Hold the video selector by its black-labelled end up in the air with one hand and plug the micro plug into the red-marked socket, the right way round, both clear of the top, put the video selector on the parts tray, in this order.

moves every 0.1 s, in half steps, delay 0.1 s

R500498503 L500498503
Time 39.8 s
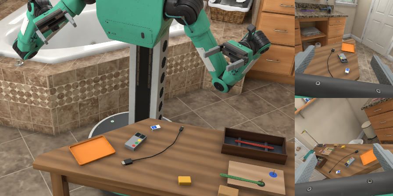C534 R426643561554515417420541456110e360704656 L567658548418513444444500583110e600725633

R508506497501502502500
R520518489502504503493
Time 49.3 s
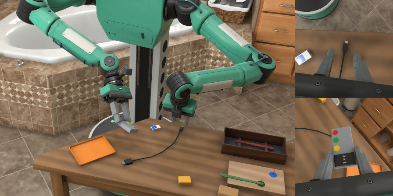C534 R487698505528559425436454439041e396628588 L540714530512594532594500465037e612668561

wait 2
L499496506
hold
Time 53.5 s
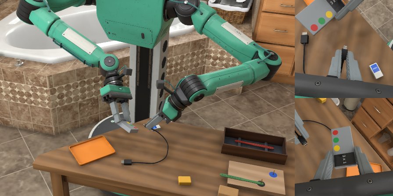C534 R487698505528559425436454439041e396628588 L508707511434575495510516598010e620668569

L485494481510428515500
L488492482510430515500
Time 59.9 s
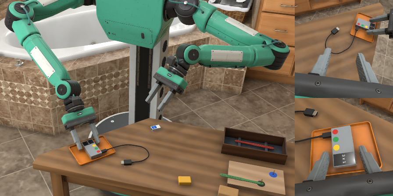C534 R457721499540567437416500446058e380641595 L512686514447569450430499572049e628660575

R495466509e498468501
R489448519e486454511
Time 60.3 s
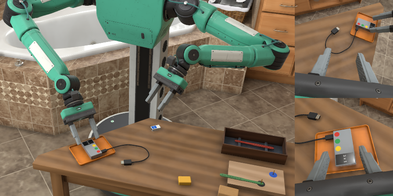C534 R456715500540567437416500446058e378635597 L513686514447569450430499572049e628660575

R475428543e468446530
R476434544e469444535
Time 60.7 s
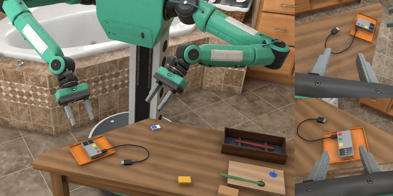C534 R451700508540566437416500446058e370624604 L512686514447569450430499572049e628659575

R491478517
hold
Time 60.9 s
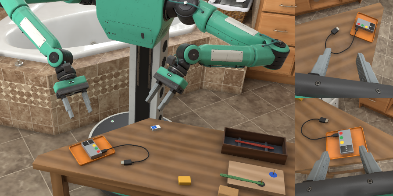C534 R449695511540566437416500446058e367620607 L513686514447569450430499572049e628660575

R500496503
hold
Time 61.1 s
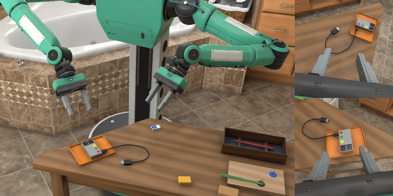C534 R449694512540567437416500446058e367620608 L512686514447569450430499572049e628660575

R500498503
hold
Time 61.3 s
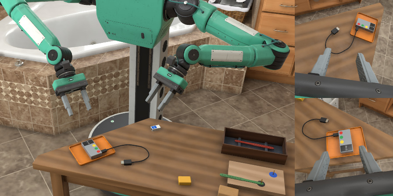C534 R449694512540567437416500446058e367619608 L513686514447569450430499572049e628660575

hold
hold
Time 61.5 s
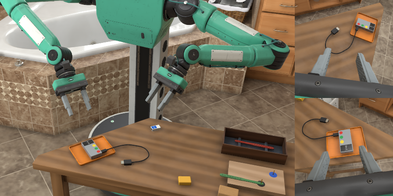C534 R449694512540567437416500446058e367619608 L512686514447569450430499572049e628660575

hold
hold
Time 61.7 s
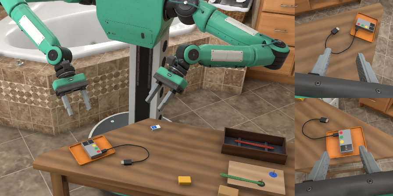C534 R449694512540567437416500446058e367619608 L512686514447569450430499572049e628660575

hold
hold
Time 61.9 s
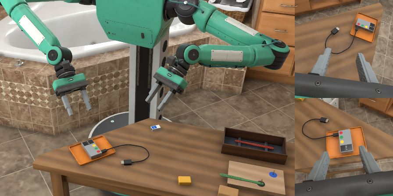C534 R449694512540567437416500446058e367619608 L512686514447569450430499572049e628660575

done
